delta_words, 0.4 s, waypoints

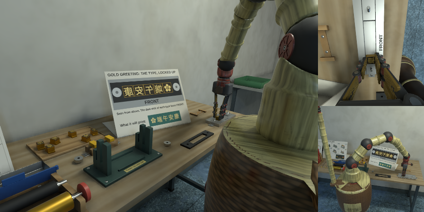R 345 384 1112, 0 100 0, 76 0 -65, 23. Base. Camera 1229, 2 30 95, 100 -6 0

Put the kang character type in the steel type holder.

R left 1 down 5 tipaway 0 open 11 B500500500
